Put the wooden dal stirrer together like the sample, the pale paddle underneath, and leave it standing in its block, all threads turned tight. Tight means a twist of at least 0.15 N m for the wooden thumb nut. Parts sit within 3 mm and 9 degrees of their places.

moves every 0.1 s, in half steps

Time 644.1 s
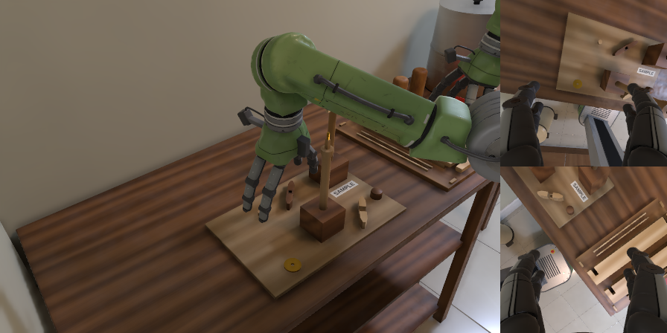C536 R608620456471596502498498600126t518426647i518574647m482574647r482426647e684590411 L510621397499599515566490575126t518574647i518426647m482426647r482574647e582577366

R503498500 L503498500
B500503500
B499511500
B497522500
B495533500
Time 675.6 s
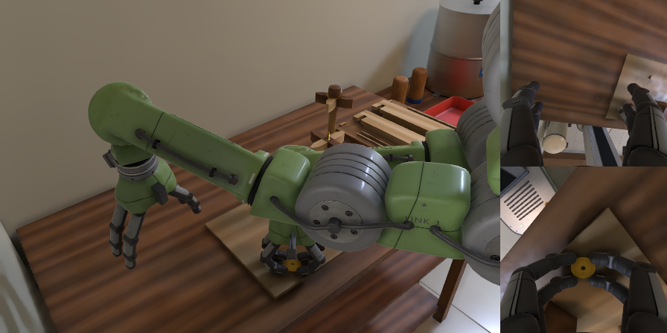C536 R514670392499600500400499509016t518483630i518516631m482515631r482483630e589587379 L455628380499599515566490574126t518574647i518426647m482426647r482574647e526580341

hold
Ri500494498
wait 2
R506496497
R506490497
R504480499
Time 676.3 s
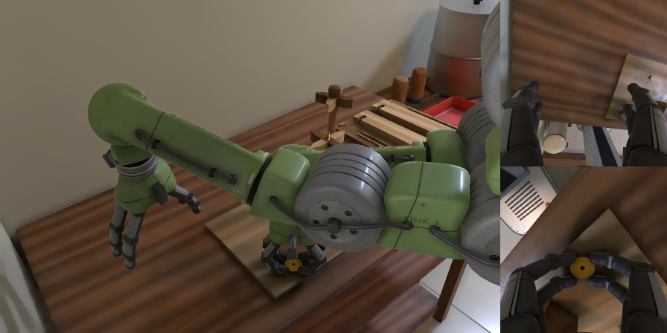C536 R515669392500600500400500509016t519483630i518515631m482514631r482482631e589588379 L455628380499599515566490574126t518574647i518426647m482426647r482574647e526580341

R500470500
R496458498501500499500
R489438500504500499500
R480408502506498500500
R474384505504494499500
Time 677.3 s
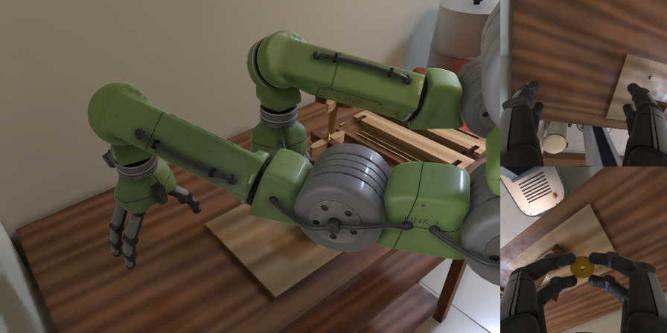C536 R508621400499600503401499487016t519483630i518515631m482514631r482482631e584571382 L455628380499599515566490574126t518574647i518426647m482426647r482574647e526580341

R532390563496454498500
R553410574497448497500
R569430581497446497500e529482542
R580464576497448497500e540494536 Le497502500
R578490564497456497500
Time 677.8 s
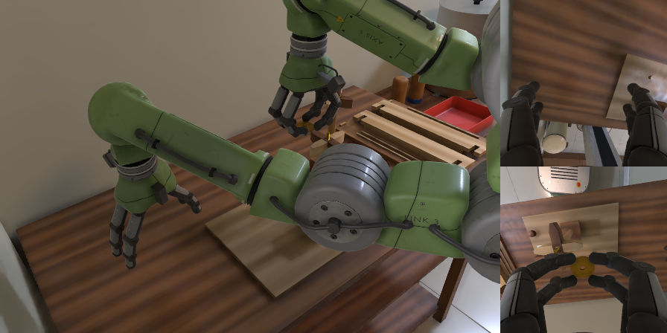C536 R523603419498600500416499445016t519483630i518515631m482514631r482482631e591564391 L455628380499599515566490574126t518574647i518426647m482426647r482574647e526580341

R560506543499468496500
R539512524500480497500
R518508508
hold
hold
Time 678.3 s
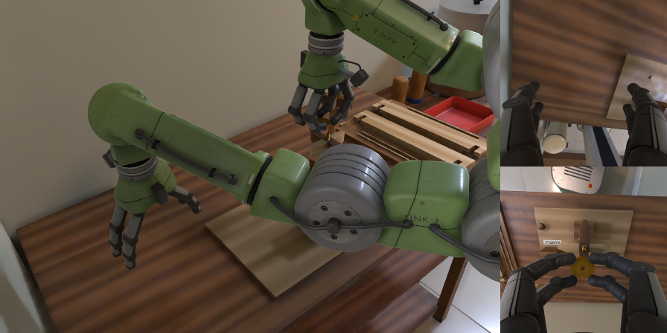C536 R530605424500600500424500436016t519483630i518515631m482514631r482482631e597567393 L455628380499599515566490575126t518574647i518426647m482426647r482574647e526580341

hold
hold
hold
R506498500
Rt500502499i500495498r500507497
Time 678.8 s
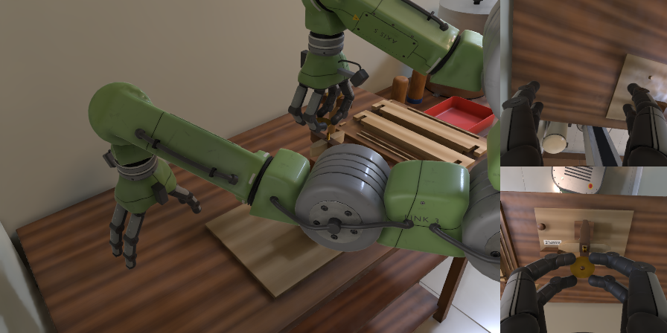C536 R530605424500600500423500436016t519483630i518515631m482514631r482482631e597567393 L455628380499599515566490574126t518574647i518426647m482426647r482574647e526580341

Re507482499
Re504480499 Le499502501
hold
hold
hold
hold
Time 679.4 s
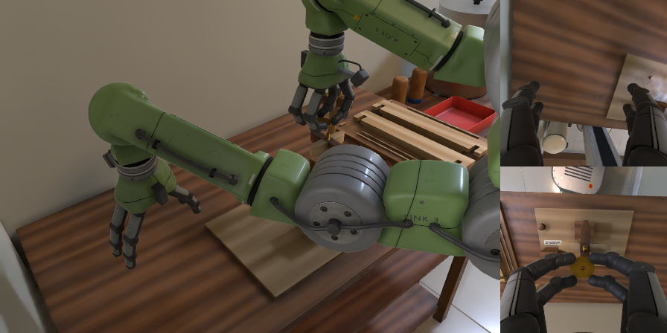C536 R530605424500600500423500436016t519483630i518515631m482514631r482482631e598564393 L455628380499599515566490574126t518574647i518426647m482426647r482574647e526580341

hold
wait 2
R506498494
R509500489
R513500482
R515500478
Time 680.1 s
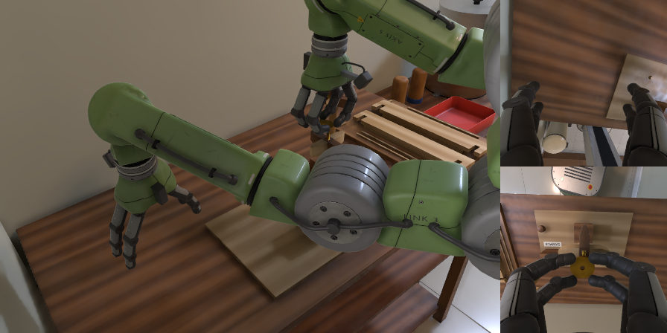C536 R531605421500600500423500436016t519483630i518515631m482514631r482482631e599565391 L455628380499599515566490574126t518574647i518426647m482426647r482574647e526580341

R513502479
R510504485
R506504492
R503506497
R503506500
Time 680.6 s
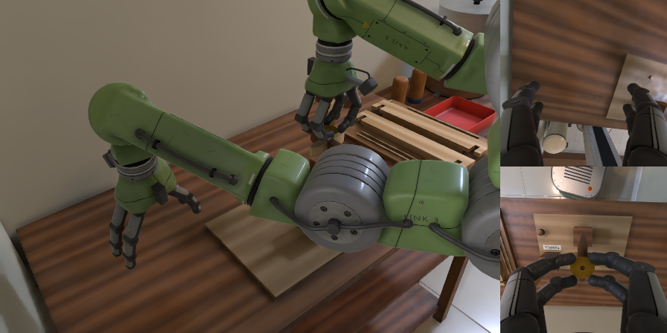C536 R532607419500600500423500436016t519483630i518515631m482514631r482482631e601566390 L455628380499599515566490574126t518574647i518426647m482426647r482574647e526580341

R503506500
R504506499
R503506497
R503504497
hold
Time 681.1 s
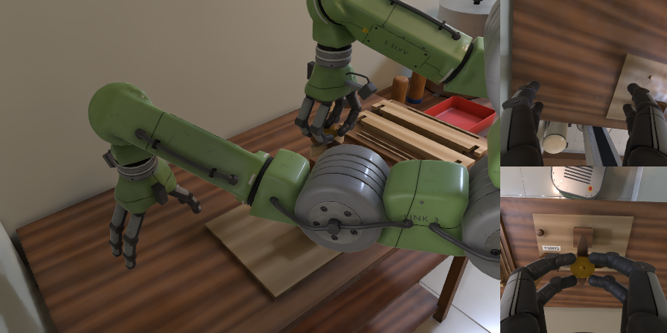C536 R533609419500600500423500436016t519483630i518515631m482514631r482482631e601568389 L455628380499599515566490574126t518574647i518426647m482426647r482574647e526580341

R503498500
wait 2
R504504499m500495498r500507496
R503510497
R503514497
R504512499
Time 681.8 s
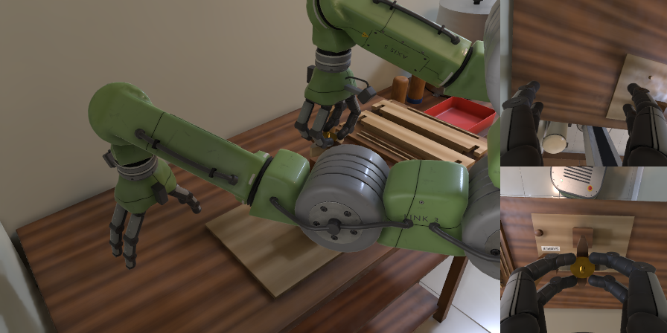C536 R533611419500600500423500436016t519483630i518515631m482514631r482483630e601569389 L455628380499599515566490574126t518574647i518426647m482426647r482574647e526580341

Rt500501500i500497498m500497498r500505497
R503502500
Ri500496498m500496498r500506497
hold
Rm500497499r500505498
R504500499500498500500i500499500m500499500r500502500
R504500499500496500500t500499500i500501500m500501500r500499500
R504500499500496500500t500498500i500502500m500502500
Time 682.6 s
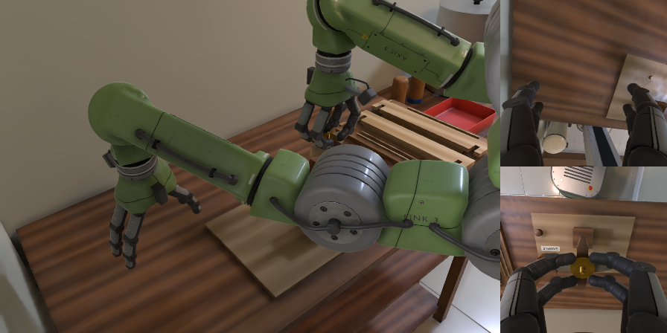C536 R533611419500600500424500435017t519483631i518515631m482514631r482483630e601569389 L455628380499599515566490574126t518574647i518426647m482426647r482574647e526580341

R501498499500496500500t500497500i500503500m500503500r500497500
R501496499t500496500i500506500m500507500r500495500
R503496497500496500500r500497500
R504490499
R504482499
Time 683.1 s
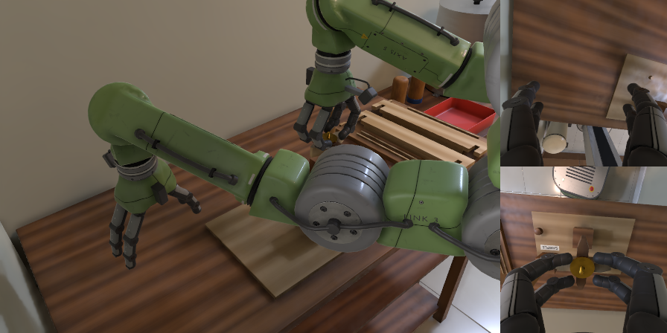C536 R533611419500600500426500432027t519478630i518521631m482521631r482478630e601569389 L455628380499599515566490574126t518574647i518426647m482426647r482574647e526580341

R503474500
R503470500
R503472500
R504480499
R503488497
